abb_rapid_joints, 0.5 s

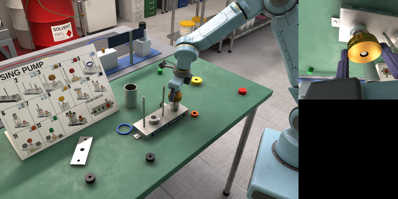R joints 34 33 48 110 -50 53 -162, 547 8 103, 12 0 -99, -3 100 0, 54. Torso joints 516. Base. Camera 241 816 693, 38 -71 -59, -88 -48 0
MoveAbsJ [33.8,33.1,47.9,110.0,-50.4,52.5,-162.0], vmax, fine, tool0;
g_MoveTo 54.2;
Set_torso [515.8];
Set_base [0.0,0.0,0.0];

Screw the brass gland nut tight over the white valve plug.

MoveAbsJ [31.9,35.6,45.3,111.7,-52.6,48.0,-157.7], vmax, fine, tool0;
g_MoveTo 43.5;
Set_base [0.0,-0.1,0.0];
